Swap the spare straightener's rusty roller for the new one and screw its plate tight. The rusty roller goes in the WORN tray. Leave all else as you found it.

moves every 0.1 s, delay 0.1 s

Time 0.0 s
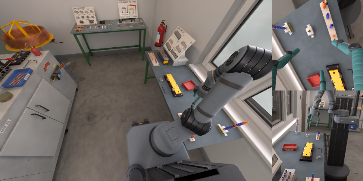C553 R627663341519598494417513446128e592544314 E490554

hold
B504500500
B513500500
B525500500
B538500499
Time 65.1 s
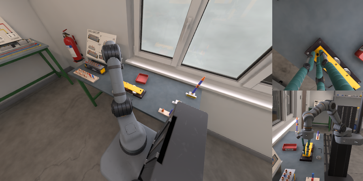C548 R455652417500600500558500582018e470556364 E441549

hold
R500500500
R500500500500500500500
R500500501500496500500
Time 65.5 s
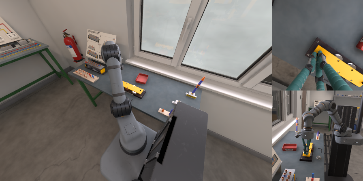C548 R455652417500600500566500575008e470556364 E441549

R500500501500476499500
R500500501500454499500e507499502
R500500501500444500500
R500500501500442500500
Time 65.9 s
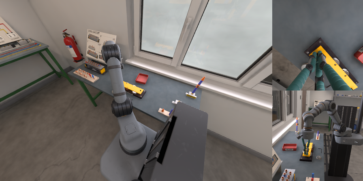C548 R455652417501600500537500593007e471556365 E441549

R500500500501442500500
R500500500501441500500
R500500501500441500500
R500500501500442499500
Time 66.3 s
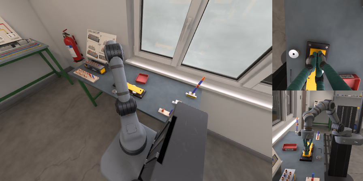C548 R455652417500600501452500588007e474556365 E441549

R500500501500442499500
R500500501500442500500
R500500501500442500500
R500500501500442499500
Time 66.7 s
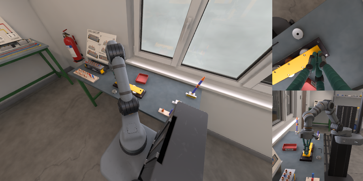C548 R455651417500600500402500520007e476556366 E441549

R500500501500441499500
R500500501500441500500
R500500501500442500500
R500500501501442500500
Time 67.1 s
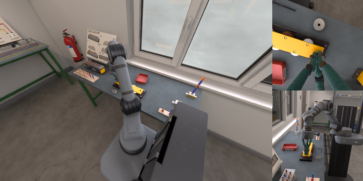C548 R455651417500600500422500438007e477557367 E441549

R500500500501442499500
R500500501501442499500
R500500501500442499500
R500500501500441499500
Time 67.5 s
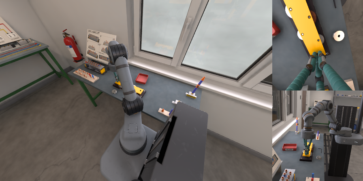C548 R455651417500600500497500400007e479557367 E441549

R500500501500441499500
R500500500501442500500
R500500500501442500500
R500500500500445499500
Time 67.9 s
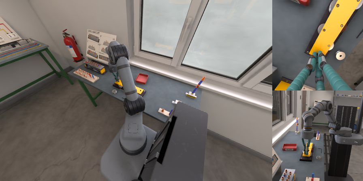C548 R455651417500600500575500434007e480558367 E441549

R500500501500466499500
R500500500500488500500
hold
hold
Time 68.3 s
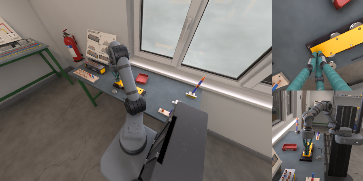C548 R455651417500600500598500480007e480558367 E441549

R500500500501500500511
hold
R500500500500500500500
R499501501
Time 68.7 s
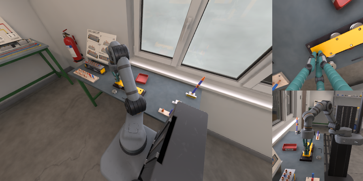C548 R455651417500600500598500480013e480558367 E441549

R499501501500504500500e502503502
R500500500500524500500
R501499499500546501500
R500500500500557501500
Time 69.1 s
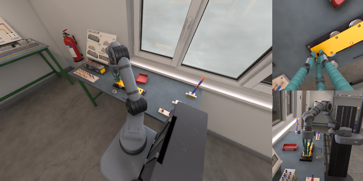C548 R455652417500600500594500466018e481559367 E441549

R500500500499559500500
R500500500499558500500
R500500500500558501500
R500500500500558501500
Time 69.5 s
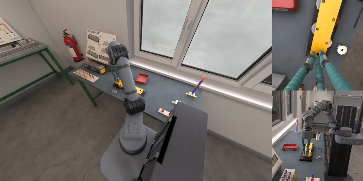C548 R455652417500600499536499407018e479558367 E441549

R500500500500558500500
R500500500500559500500
R499500500500559500500
R500500500500558501500e499500500
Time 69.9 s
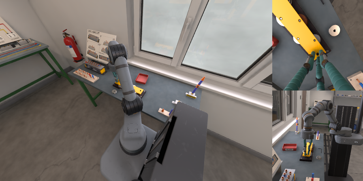C548 R455652417500600500451500413018e478557367 E441549

R500500500500558501500
R501500500500558501500
R500500500500558500500
R500500500500558500500
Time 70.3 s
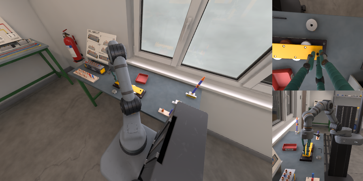C548 R455651417500600500402500481018e477556366 E441549

R500500500500559500500
R500500500500559501500
R500500500500558501500
R500500500500558500500
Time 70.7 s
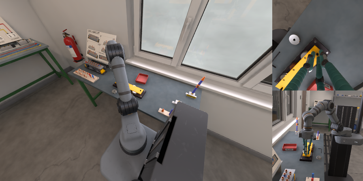C548 R455651417500600500423500563018e474556366 E441549

R500500500500558500500
R500500500500558500500e497500499
R500500500500558500500
R501500500500559500500
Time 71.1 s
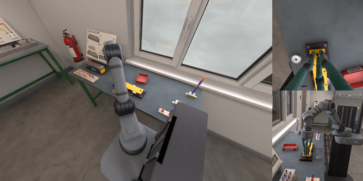C548 R455651417500600500498500600018e473556365 E441549

R499500499500555500482
R499500500500534500500
R500500500500512500500
hold
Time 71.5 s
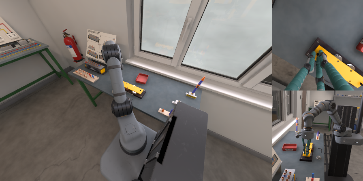C548 R455651417500600500565500576012e471556364 E441549

hold
hold
R500500501500496500500
R500500501500476500500
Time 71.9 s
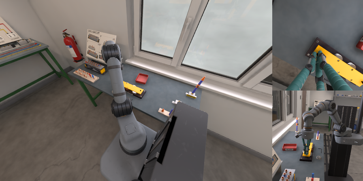C548 R455651417500600500567500575008e470556364 E441549

R500500501500455500500
R500500501501445500500
R500500501501443500500
R500500501501443499500
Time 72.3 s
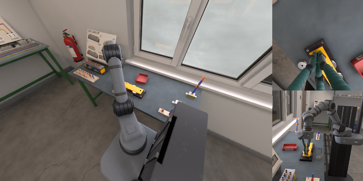C548 R455651417500600500517500599007e472556365 E441549

R500500501500443499500
R500500501500443500500
R500500501500443500500
R500500501500443500500
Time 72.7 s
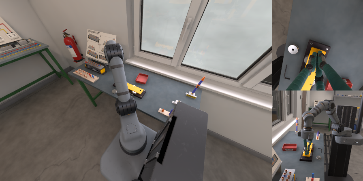C548 R455651417500600500437500578007e474556366 E441549

R500500501500443500500
R500500501501443500500
R500500501501443500500e508501501
R500500501500443499500
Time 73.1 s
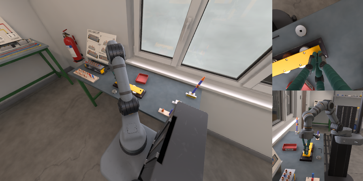C548 R455651417500600500400500504007e476556366 E441549

R500500501500443499500
R500500501501443500500
R500500500501443500500
R500500501500443499500
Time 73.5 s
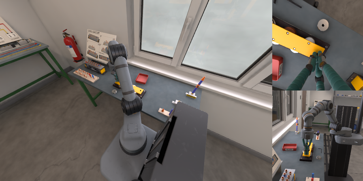C548 R455651417500600500431500427007e478557367 E441549

R500500501500443499500
R500500501501444499500
R500500500501443500500
R500500500500443499500
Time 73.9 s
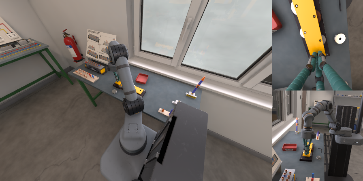C548 R455651417500600500509500400007e479557367 E441549

R500501500500443499500
R500501500500443499500
R500500500500447500500
R500499500500467500500
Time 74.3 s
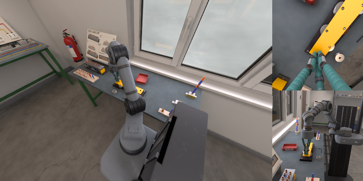C548 R455651417500600500581500442007e480558367 E441549

R500498500500488500500
hold
hold
hold
